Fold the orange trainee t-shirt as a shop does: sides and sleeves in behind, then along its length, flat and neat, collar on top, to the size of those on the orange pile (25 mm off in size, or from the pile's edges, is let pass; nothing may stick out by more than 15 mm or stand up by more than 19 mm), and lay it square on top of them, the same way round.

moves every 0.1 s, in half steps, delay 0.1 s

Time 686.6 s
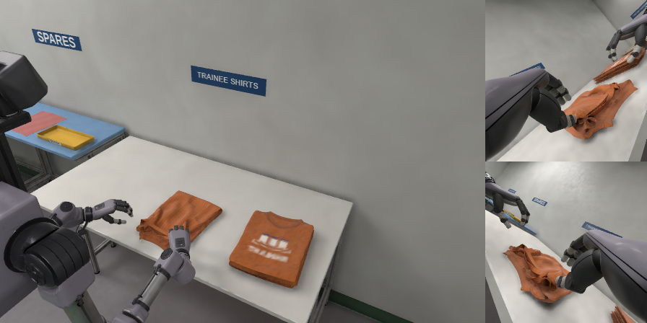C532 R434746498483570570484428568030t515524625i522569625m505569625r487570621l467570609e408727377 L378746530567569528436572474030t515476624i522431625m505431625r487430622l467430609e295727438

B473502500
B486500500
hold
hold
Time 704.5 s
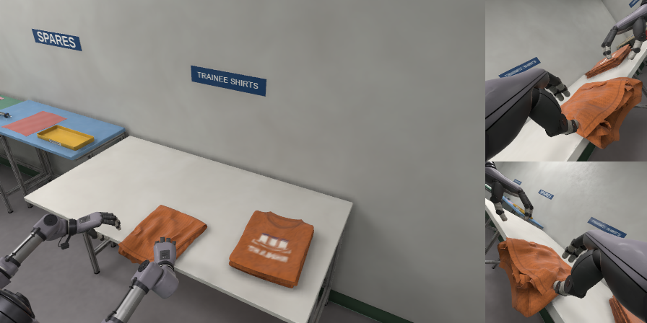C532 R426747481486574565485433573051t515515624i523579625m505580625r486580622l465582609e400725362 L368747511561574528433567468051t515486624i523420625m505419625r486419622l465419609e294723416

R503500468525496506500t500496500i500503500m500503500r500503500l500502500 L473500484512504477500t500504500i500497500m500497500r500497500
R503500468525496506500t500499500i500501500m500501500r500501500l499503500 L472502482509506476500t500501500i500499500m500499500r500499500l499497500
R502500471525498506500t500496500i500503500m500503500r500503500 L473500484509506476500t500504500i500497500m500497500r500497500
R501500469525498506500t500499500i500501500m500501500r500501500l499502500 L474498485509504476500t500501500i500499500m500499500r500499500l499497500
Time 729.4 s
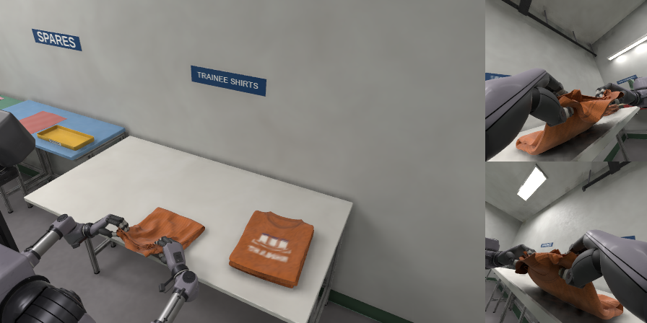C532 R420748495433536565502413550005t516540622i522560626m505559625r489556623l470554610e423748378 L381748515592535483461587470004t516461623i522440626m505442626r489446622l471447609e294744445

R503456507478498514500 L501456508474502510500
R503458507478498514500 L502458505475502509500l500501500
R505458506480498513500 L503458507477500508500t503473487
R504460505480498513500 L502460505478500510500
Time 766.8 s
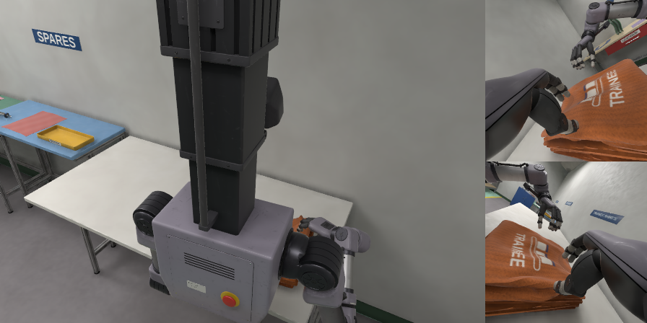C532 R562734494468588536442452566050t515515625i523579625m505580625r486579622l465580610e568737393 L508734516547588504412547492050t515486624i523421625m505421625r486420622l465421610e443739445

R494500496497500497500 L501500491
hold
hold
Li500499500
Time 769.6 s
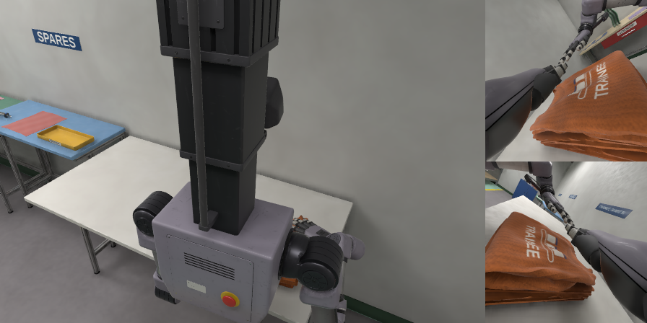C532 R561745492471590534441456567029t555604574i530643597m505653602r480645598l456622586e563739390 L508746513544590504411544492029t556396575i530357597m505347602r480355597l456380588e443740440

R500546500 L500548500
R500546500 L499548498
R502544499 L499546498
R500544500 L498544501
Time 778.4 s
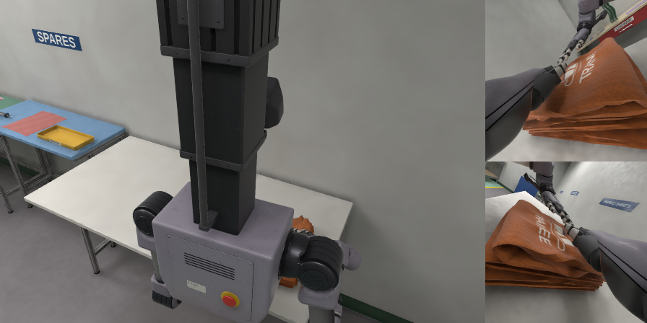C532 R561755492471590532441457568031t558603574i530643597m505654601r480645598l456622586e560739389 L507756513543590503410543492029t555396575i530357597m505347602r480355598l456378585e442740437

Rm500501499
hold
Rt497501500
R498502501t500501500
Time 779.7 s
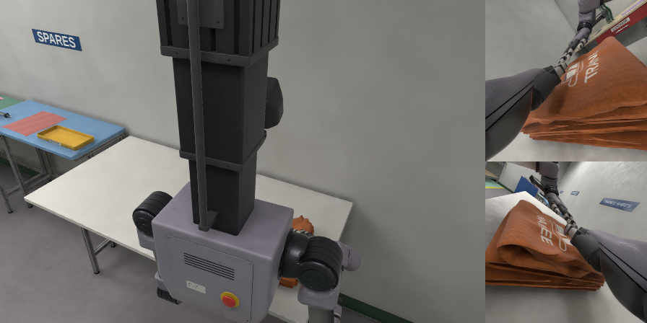C532 R560756491471590532441457568030t555604574i530643597m505655600r480645598l456622586e559739388 L512754518540592501409540498029t555396575i530357597m505347602r480355598l456378585e450739447

R499502496503498501500 L534484538501516508500
R497502497 L535484540501516508500
R499502498 L536486537500516506500
R497504497501500502500 L537490533500516506500
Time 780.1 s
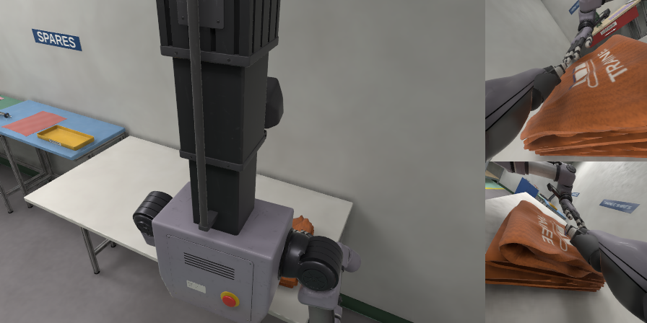C532 R560756491471590533441456567030t555604574i530643597m505655600r480645598l456622586e559739388 L519751526535594497407535510029t555396575i530357597m505347602r480355598l456378585e460734460

L536496525500512506500
R499504496 L536502516500508506500
L539508511502508506500
R499502496503500501500 L540512510502508506500
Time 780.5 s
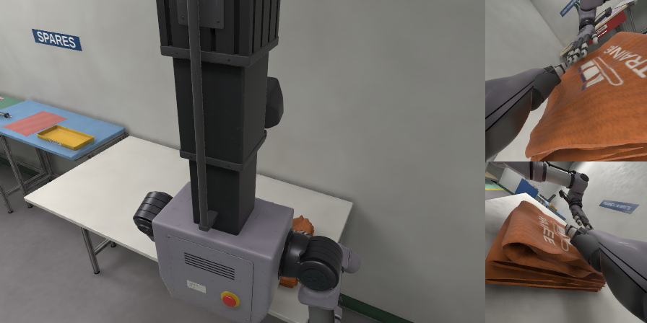C532 R559757490470590533441455567030t555604574i530643597m505655600r480645598l456622586e559739387 L527751531530595494407531518029t555396575i530357597m505347602r480355598l456378585e469729467

R499502496 L538512509502508506500
R499504496 L539512506502508506500
R497502499501500502500 L539512506501508504500
R497502499 L540512508501508504500
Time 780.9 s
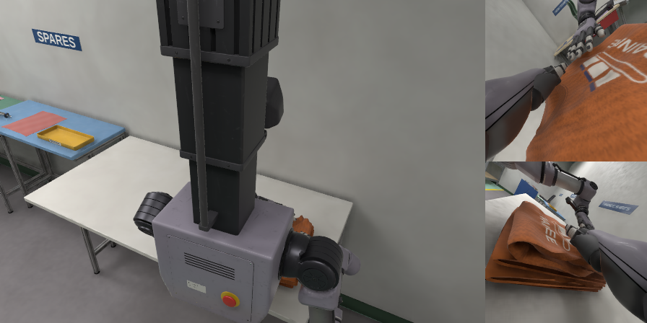C532 R559758489470589534441454567030t555604574i530643597m505655600r480645598l456622586e559739385 L535754532526596493407527525029t555396575i530357597m505347602r480355598l456378585e477724470

R499502498 L537512507502506506500
R497504497 L536512505502506506500
R499502498503500501500 L523508504
hold
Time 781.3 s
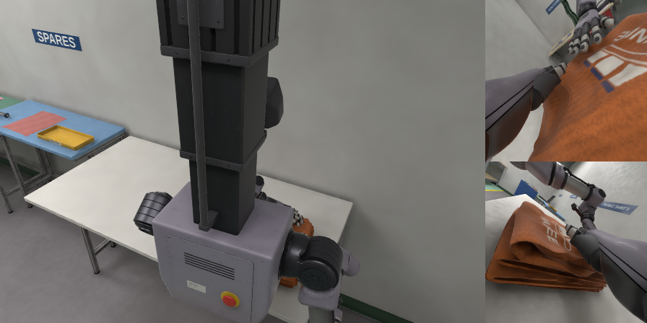C532 R559758489469589535442454567030t555604574i530643597m505655600r480645598l456622586e559739384 L543756534522597493407524529029t555396575i530357597m505347602r480355598l456378585e482719473

R499500498500500500500
hold
hold
L500506500
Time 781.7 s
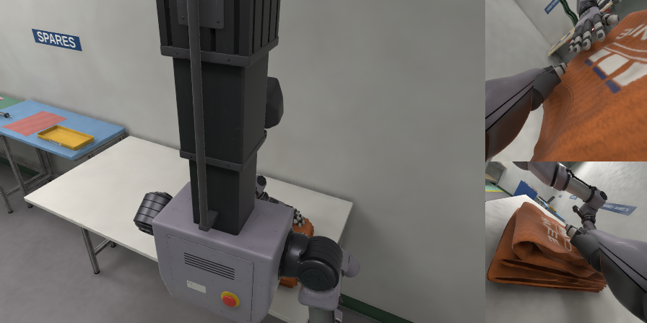C532 R558758489469588535442453566030t555604574i530643597m505655600r480645598l456622586e559739384 L543756534522597493407523529029t555396575i530357597m505347602r480355598l456378585e482719473

L500512500
L500514500
L500514500
L500514500
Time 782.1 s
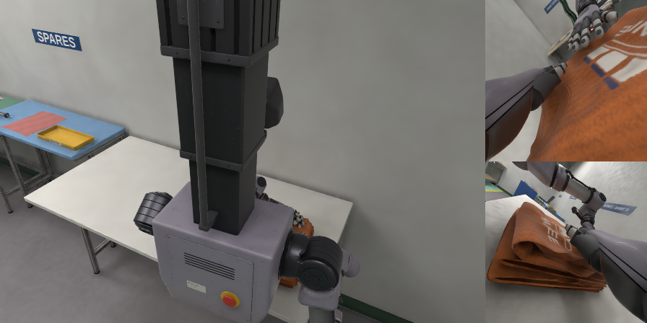C532 R558758489469588535442453566030t555604574i530643597m505655600r480645598l456622586e559739384 L543759534522597493407523529029t555396575i530357597m505347602r480355598l456378585e482720473

L500514500
L500514500
L500514500
L500514500
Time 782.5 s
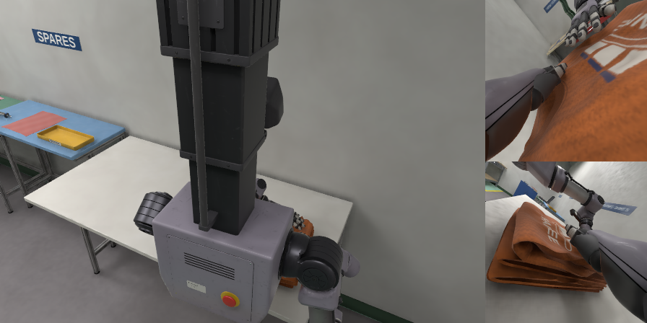C532 R559758489469588535442453566030t555604574i530643597m505655600r480645598l456622586e559739384 L543762534522597493407524529029t555396575i530357597m505347602r480355598l456378585e481720474

L500514500
L500514500
L499514498
L499514498i500502503m500501502
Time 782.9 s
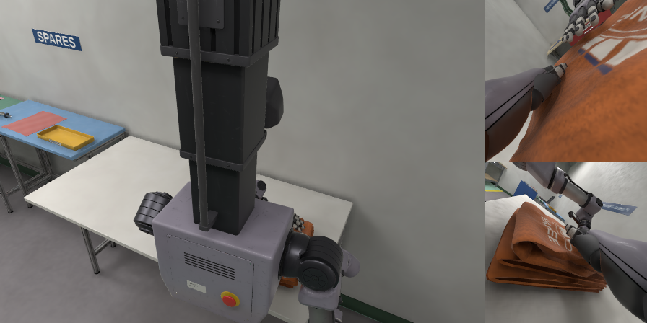C532 R559758489469588535442453566030t555604574i530643597m505655600r480645598l456622586e559739384 L544764534523597493408524529031t555396575i531355595m505346600r480355597l456378585e481720474

L499512498r500501501
L499512498i499504505m500503504r500502502
L499512498i499505505
L499514498m500504505r500503503
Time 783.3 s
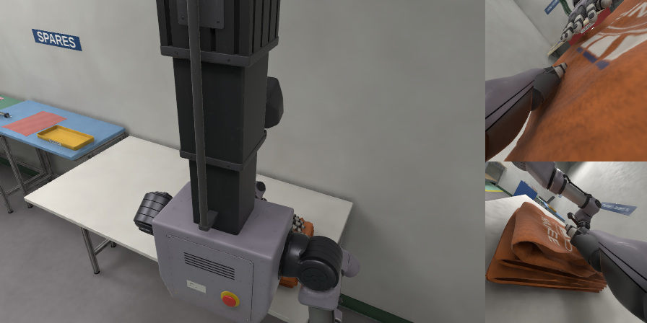C532 R558758489469588535442453566030t555604574i530643597m505655600r480645598l456622586e559739384 L544765534525597493408526529032t555396575i531354594m505344599r480354596l456378585e480720474

R500500500 L497514497500500506500i499505505m500504505
L497514497i499506506m500505506
Li499506507r500503504
L497514497i499507508m500506506
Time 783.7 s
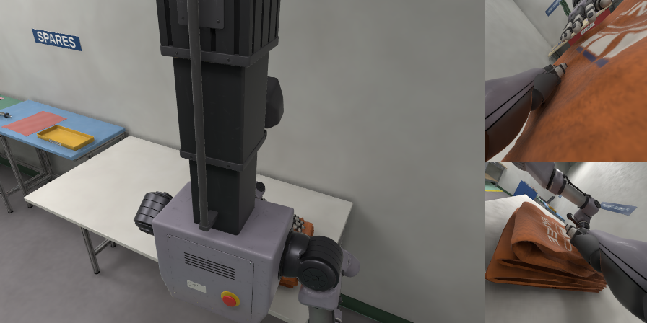C532 R559758489469588535442453566030t555604574i530643597m505655600r480645598l456622586e559739384 L544765534526596492408527530032t555396575i531355593m505344600r480354596l456378585e480720474

Li499507508m500506506
L495516498i499508509m500506507r500504504
L495516498i499508509m500507507
Li499508510m500507508r500504504
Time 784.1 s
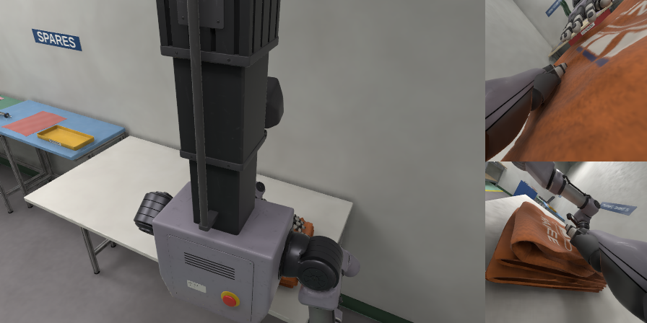C532 R559758489469588535442453566030t555604574i530643597m505655600r480645598l456622586e559739384 L544765534527596492409528530031t555396575i531355594m505345600r480354596l456378585e480720474

Li499509510
Lm500507508r500504505
Li499509510
R499506498 Li499509510m500508508
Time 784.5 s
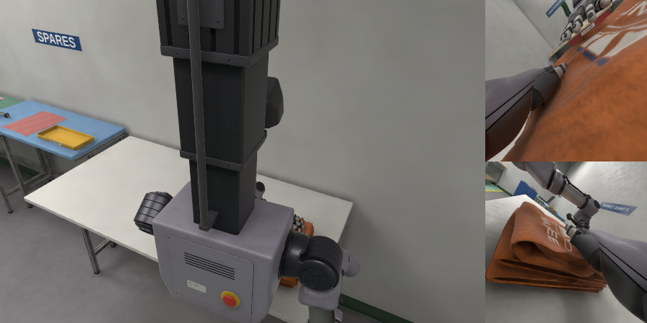C532 R559758489469588535442453566030t555604574i530643597m505655600r480645598l456622586e559739384 L544765534527596492409528530030t555396575i530356596m505346601r480355597l456378585e480720475

R499516496
R499524496 Li499510510
R499528496
R496528495
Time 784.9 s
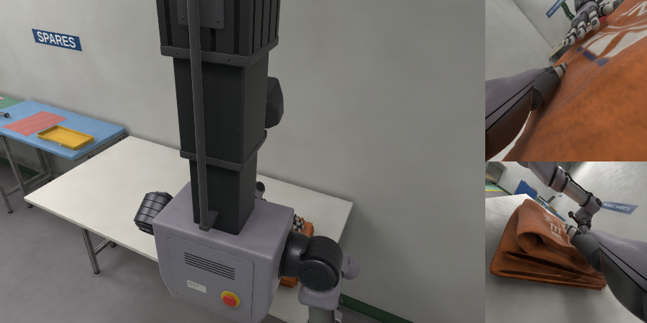C532 R559763489469588535442453566030t555604574i530643597m505655600r480645598l456622586e558739384 L544765534527596492409528530030t555396575i530356596m505347601r480356598l456378585e480720475

R495524493 Lm500507508
R495520493
R496514491 Li499510510
R495510487
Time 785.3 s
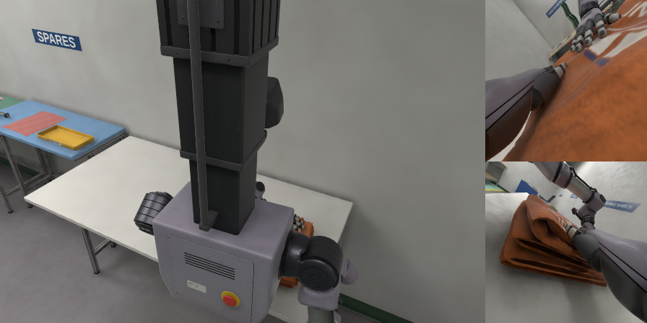C532 R558767488469588535442453566031t555604574i530643597m505655600r480645598l456622586e557739383 L544765534527596492409528530030t555396575i530356596m505346602r480356598l456378585e480720475

R494506485 Lr500503503
R492504484
R491502482
R493502481 Li499510510
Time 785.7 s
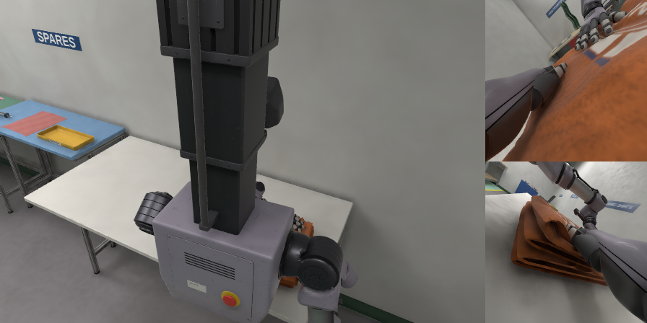C532 R557767485469588536442453566030t555604574i530643597m505655600r480645597l456622585e556739379 L544765534527596492409528530030t555396575i530356596m505346602r480356598l456378585e480720475

R493502481l500500499 Li499511510
R491502482
R491502482 Lm500508507r500502502
R490502480
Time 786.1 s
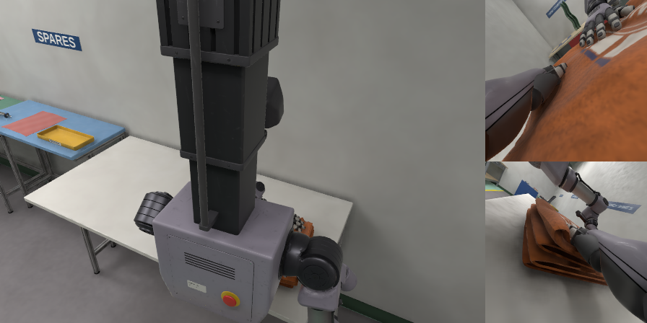C532 R556767482469588535442453566030t555604574i530643597m505655600r480645597l456622584e556738376 L545765534527596492409528530029t555396575i530357596m505347602r480356598l456378585e480720475

R492502480l500500501
R491502482
R491502482t501499501 Lm500507508
R491500482
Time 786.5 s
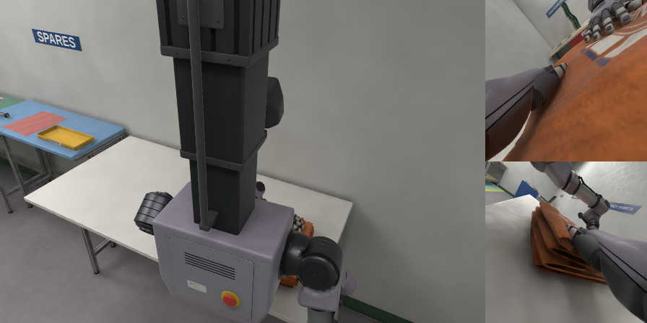C532 R554767478469588535442453566030t554604574i530643597m505655600r480645597l456623585e555737372 L545765534527596492409528530029t555396575i530357596m505347602r480356598l456378585e480720475

R491502482t502499500 Li499510511
R492502484l500499500
R494502491500500500500
hold
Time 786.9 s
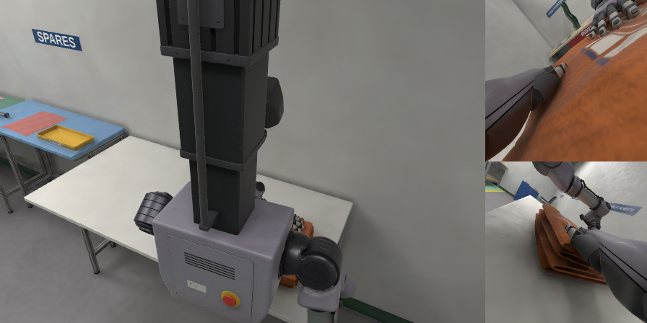C532 R553767475469588535442453567031t555604574i530643597m505655600r480645597l456622585e554737369 L544765534527596492409528530030t555396575i530356597m505346602r480356598l456378585e480720475

Li499511511r500501502
Rt499500500
R498502494t498501500
R496504489t498501500
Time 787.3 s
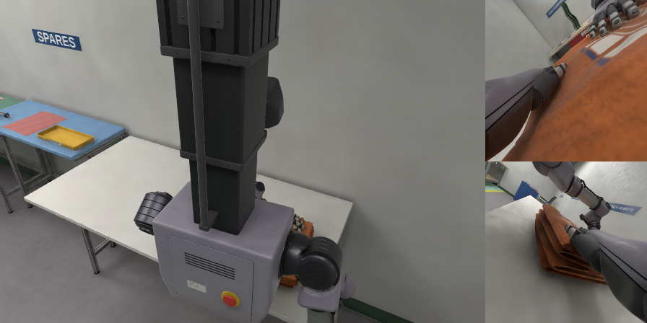C532 R553767475469588535442453566031t554604574i530643597m505655600r480645597l456622585e554737369 L544765534527596492409528530030t555396575i530356597m505346602r480355598l456378585e480720475

R493504483t497501500 Li499512511
R491504482
R491506482 Lr500502501
R492506484
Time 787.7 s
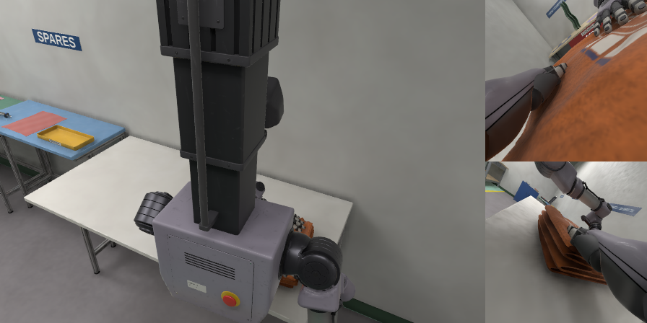C532 R552768472469588535442453567029t550605574i530643597m505655600r480645597l456622585e553736365 L545765534527596492409528530029t555396575i530357597m505347602r480355598l456378585e480720475

R493506481500500500500t500501500l500500501
R493504481
R490504480t501500500l500500501
R490504480t499500500
